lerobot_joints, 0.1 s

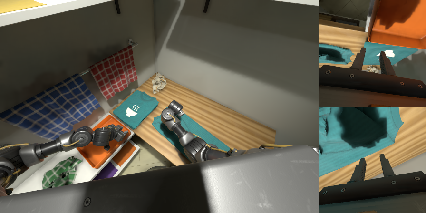R joints 19 -6 -27 78 77 -66 10, 561 -225 98, 40 -31 -86, 84 51 21, 36. L joints 39 47 -81 115 -26 -50 68, 449 190 122, 48 -27 -83, 67 73 15, 36. Torso joints 929. Base. Head -9 54. Camera 122 -10 815, 57 -9 -81, -15 -99 0
{"right_j1.pos": 19.1, "right_j2.pos": -5.7, "right_j3.pos": -26.5, "right_j4.pos": 78.4, "right_j5.pos": 76.9, "right_j6.pos": -65.7, "right_j7.pos": 10.5, "right_grip.pos": 32, "left_j1.pos": 38.7, "left_j2.pos": 46.8, "left_j3.pos": -80.6, "left_j4.pos": 115.0, "left_j5.pos": -26.5, "left_j6.pos": -50.2, "left_j7.pos": 68.3, "left_grip.pos": 32, "t1.pos": 929.5, "forward.pos": 0.0, "left.pos": 0.0, "turn_left.pos": 0.0, "pan.pos": -8.6, "tilt.pos": 54.5}

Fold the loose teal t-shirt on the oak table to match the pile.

{"right_j1.pos": 25.0, "right_j2.pos": -7.7, "right_j3.pos": -24.2, "right_j4.pos": 66.8, "right_j5.pos": 70.7, "right_j6.pos": -64.5, "right_j7.pos": 13.9, "right_grip.pos": 32, "left_j1.pos": 41.9, "left_j2.pos": 38.9, "left_j3.pos": -79.2, "left_j4.pos": 109.1, "left_j5.pos": -35.6, "left_j6.pos": -49.0, "left_j7.pos": 76.9, "left_grip.pos": 32, "t1.pos": 929.7, "forward.pos": 0.0, "left.pos": 0.0, "turn_left.pos": 0.0, "pan.pos": -8.6, "tilt.pos": 54.4}
